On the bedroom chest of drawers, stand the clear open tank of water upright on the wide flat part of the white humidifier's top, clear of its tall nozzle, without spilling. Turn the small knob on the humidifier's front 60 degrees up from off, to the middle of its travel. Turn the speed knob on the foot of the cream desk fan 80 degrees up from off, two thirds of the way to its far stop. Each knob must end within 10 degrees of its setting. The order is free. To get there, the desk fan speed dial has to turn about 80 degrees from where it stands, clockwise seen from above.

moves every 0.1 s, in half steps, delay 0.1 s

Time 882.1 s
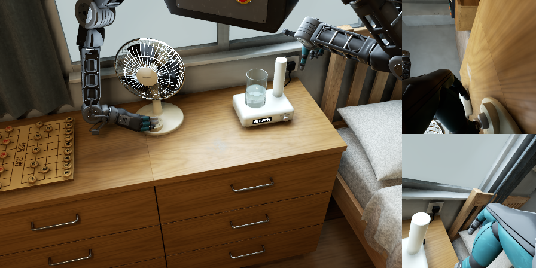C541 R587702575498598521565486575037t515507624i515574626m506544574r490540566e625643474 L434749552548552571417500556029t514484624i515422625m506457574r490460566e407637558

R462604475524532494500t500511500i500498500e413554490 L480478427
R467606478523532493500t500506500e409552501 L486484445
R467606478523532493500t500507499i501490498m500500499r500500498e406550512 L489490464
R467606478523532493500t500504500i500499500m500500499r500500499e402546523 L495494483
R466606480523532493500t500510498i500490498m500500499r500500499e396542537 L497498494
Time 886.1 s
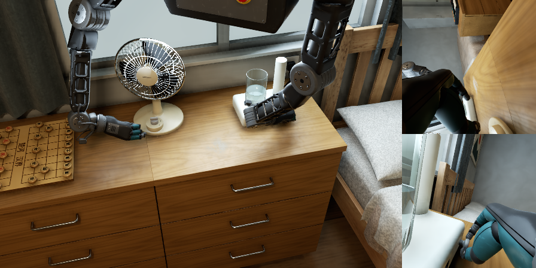C541 R574760570528582549589458519007t515531624i515563625m506544573r490541565e573662497 L430744537548552571417500556029t514484624i515422625m506457575r490460566e405637552

Ri501492498m500500497r500500497
Rm500500497
R500500500500500503500t501509498m500500497r500500497
R500500500500500508500m500500497r500500497
R503500500496502517500i501491497m500500497
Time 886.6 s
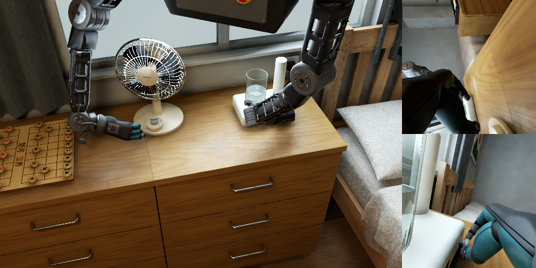C541 R574760570528583549589458519007t515531624i515563625m506544569r490541561e573662497 L430744537548552571417500556029t514484624i515422625m506457575r490460566e405637552

R506500500494502527500m500500497r500501497
R506500500493500534500t501510497i502489497m500500497
R506500500492498539500t502512496i502488496m500500497
R507502502492500539500t501514496i502486496m500501498r500501499
R507502502492500539500t501515495i502484495
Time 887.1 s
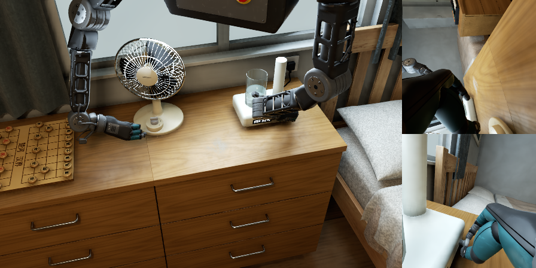C541 R575759570505590544597485521006t515532624i516563625m506544564r490542557e585661486 L430744537548552570418500557029t514484624i515422625m506457575r490460566e405637552

R506502500492500539500t501516495m500501499r500501499
R506502500492500539500i503483494e545490481
R506504500491500538500
R506504500491500538500
R506504500492500539500
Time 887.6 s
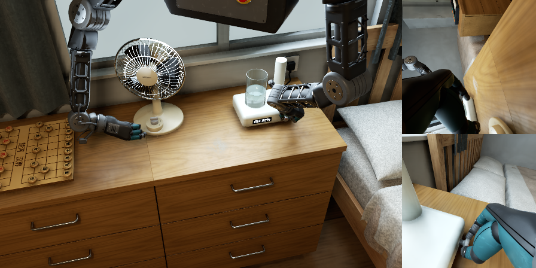C541 R575759571474589537596519520006t515532624i516562625m507545563r490543556e595659481 L431744537548552570418500557029t514484624i515422625m506457575r490460566e405637552

R506506500492500539500
R503506500492500539500
R503506500492500536500
R501504501494500529500
R500504500496500522500
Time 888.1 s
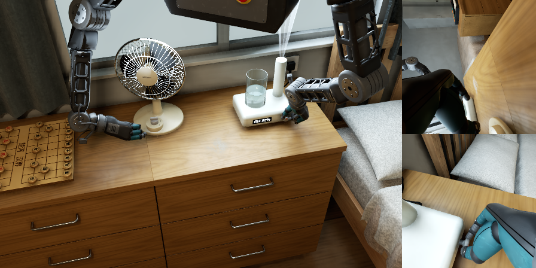C541 R576760571449580532586548518006t515532624i516562625m507545562r490543556e603656481 L431744537548552570418500557029t514484624i515422625m506457575r490460566e405637552

R497504500496498514500
R497502500
hold
hold
hold
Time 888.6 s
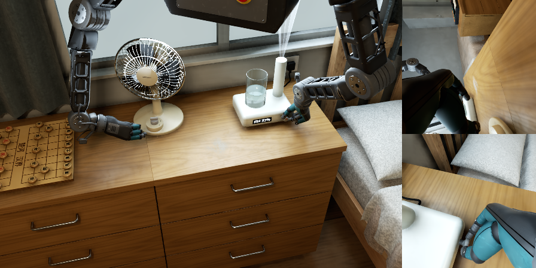C541 R576760571440574530580558517006t515532624i516562625m507545562r490543556e607655483 L431744537548552571417500556029t514484624i515422625m506457575r490460566e405637552

R499500501
R500500500
R501500501
hold
hold
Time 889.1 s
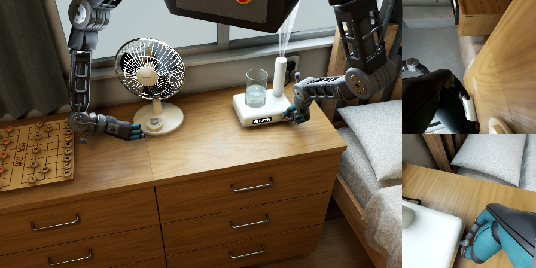C541 R576760571440574529580558517006t515532624i516562625m507545562r490543556e607655483 L430744537548552571417500556029t514484624i515422625m506457575r490460566e405637552

hold
hold
hold
hold
hold
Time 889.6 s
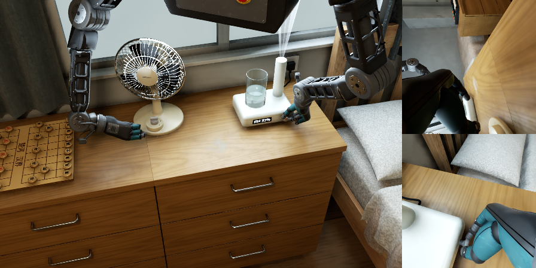C541 R576760571440574529580558517006t515532624i516562625m507545562r490543556e607655483 L430744537548552571417500556029t514484624i515422625m506457575r490460566e405637552

hold
hold
hold
hold
Rt503516495
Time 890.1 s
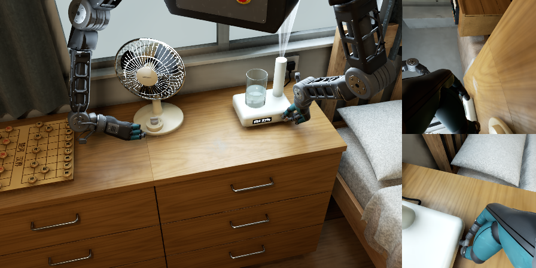C541 R576760571440574529580558517006t515532624i516562625m507545562r490543556e607655483 L430744537548552571417500556029t514484624i515422625m506457575r490460566e405637552

hold
hold
hold
hold
hold
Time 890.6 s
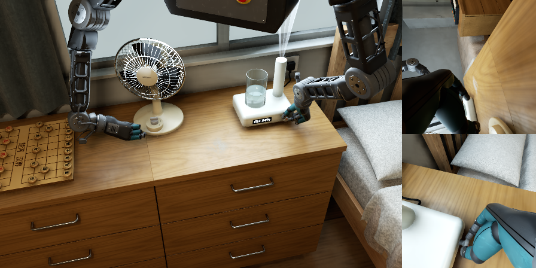C541 R576760571440574529580558517007t515532624i516562625m507545562r490543556e607655483 L430744537548552571417500556029t514484624i515422625m506457575r490460566e405637552

hold
hold
hold
hold
hold
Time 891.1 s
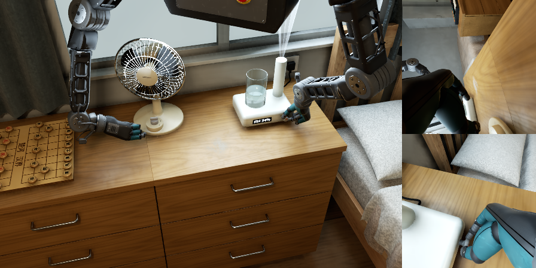C541 R576760571440574529580558517007t515532624i516562625m507545562r490543556e607655483 L430744537548552571417500556029t514484624i515422625m506457575r490460566e405637552

hold
hold
hold
hold
hold
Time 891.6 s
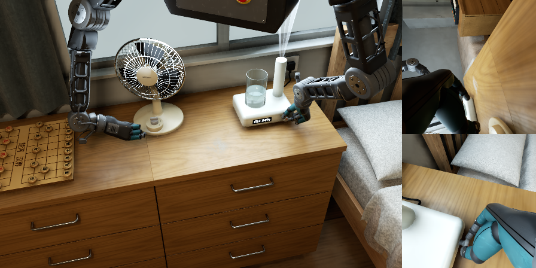C541 R576760571440574529580558517007t515532624i516562625m507545562r490543556e607655483 L430744537548552571417500556029t514484624i515422625m506457575r490460566e405637552

hold
hold
hold
hold
hold
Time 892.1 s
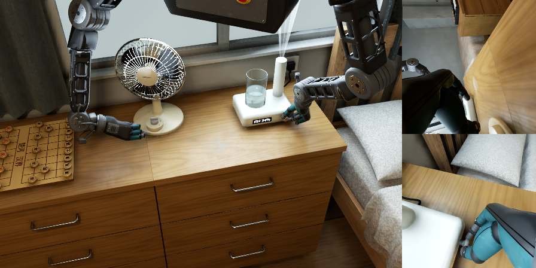C541 R576760571440574529580558517007t515532624i516562625m507545562r490543556e607655483 L430744537548552571417500556029t514484624i515422625m506457575r490460566e405637552

hold
hold
hold
hold
hold
